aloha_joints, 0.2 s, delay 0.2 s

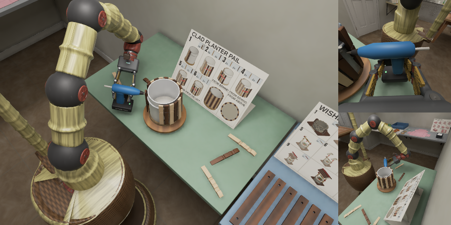R joints -27 31 17 94 -4 98 -14, 361 148 122, -74 -46 -49, -60 78 17, 54. Torso joints 125. Base. Camera 23 -472 1001, 40 38 -83, 69 -72 0
[-0.474, 0.548, 0.302, 1.633, -0.071, 1.711, -0.244, 0.41, 0.125, 0.000, 0.000, 0.000]

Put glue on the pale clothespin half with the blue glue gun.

[-0.499, 0.542, 0.296, 1.629, -0.062, 1.729, -0.234, 0.40, 0.125, 0.000, 0.000, 0.000]
